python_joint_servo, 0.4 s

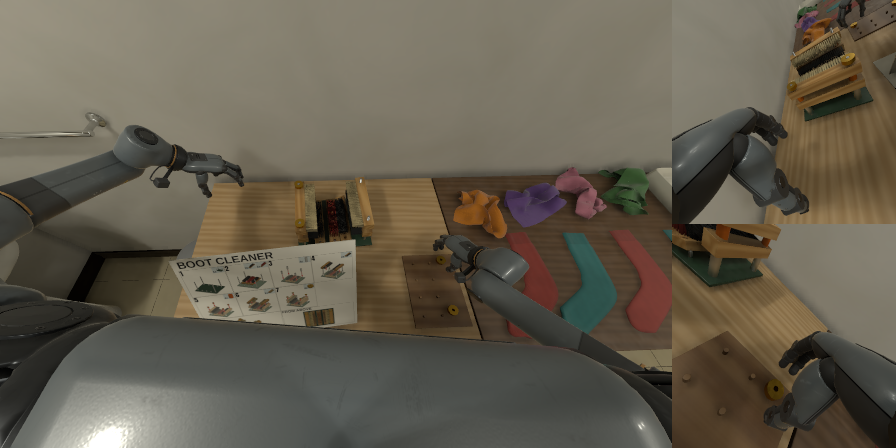R joints -17 62 -32 111 18 -28 35, 416 -328 45, 0 -1 -100, 96 27 0, 59, tips 17 9 124, 27 84 125, 6 85 124, -13 40 66. L joints 29 79 -54 75 -49 48 101, 542 381 192, 0 0 -100, -58 82 0, 82, tips 17 2 124, 28 -96 125, 6 -96 125, -13 -41 66. Torso joints 785. Base. Head 4 60. Camera 117 5 743, 50 3 -87, 7 -100 0
right.servo_j([-0.289, 1.081, -0.553, 1.934, 0.322, -0.489, 0.605])
right.gripper.move(0.059)
right.move_thumb(0.017, 0.009, 0.124)
right.move_index(0.027, 0.084, 0.125)
right.move_middle(0.006, 0.085, 0.124)
right.move_ring(-0.013, 0.040, 0.066)
left.servo_j([0.512, 1.386, -0.937, 1.309, -0.860, 0.839, 1.769])
left.gripper.move(0.082)
left.move_thumb(0.017, 0.002, 0.124)
left.move_index(0.028, -0.096, 0.125)
left.move_middle(0.006, -0.096, 0.125)
left.move_ring(-0.013, -0.041, 0.066)
torso.move(0.785)
base.move(0.000, 0.000, 0.000)
head.move(0.070, 1.048)

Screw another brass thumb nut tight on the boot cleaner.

right.servo_j([-0.274, 1.037, -0.571, 1.872, 0.308, -0.451, 0.587])
right.gripper.move(0.047)
right.move_thumb(0.017, 0.016, 0.124)
right.move_index(0.026, 0.078, 0.125)
right.move_middle(0.006, 0.078, 0.124)
left.servo_j([0.511, 1.387, -0.937, 1.311, -0.860, 0.838, 1.769])
left.gripper.move(0.083)
left.move_thumb(0.017, 0.003, 0.124)
